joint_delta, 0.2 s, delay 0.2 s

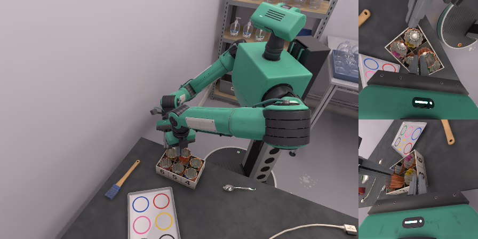R joints 44 8 -51 102 -124 64 24, 549 171 921, 18 81 -55, 71 -49 -50, 4. L joints -46 139 37 118 -69 60 -24, 505 250 961, 1 1 -100, -99 -17 -1, 4. Torso joints 587. Camera 623 823 1708, -14 -71 -69, -99 17 2

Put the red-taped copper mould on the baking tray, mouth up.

R500500501499502499500496 L523450534444544595460496
